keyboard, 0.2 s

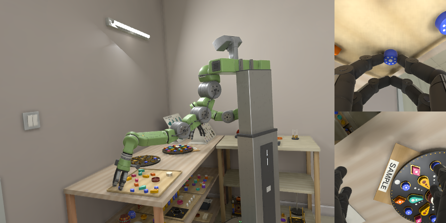R 225 378 1966, 0 100 0, -80 0 -60, 126, tips 18 -74 147, 18 74 147, -18 74 147, -18 -74 147. L -301 467 1205, -36 93 -11, 29 0 -96, 16, tips 18 16 146, 18 -16 146, -18 -5 141, -18 6 142. Base. Camera 497, -1 7 100, 100 7 0

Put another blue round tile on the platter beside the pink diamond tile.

L> r7 x15 thumb 0 2 1 index 0 -4 2 middle 0 -4 4 ring 0 4 4
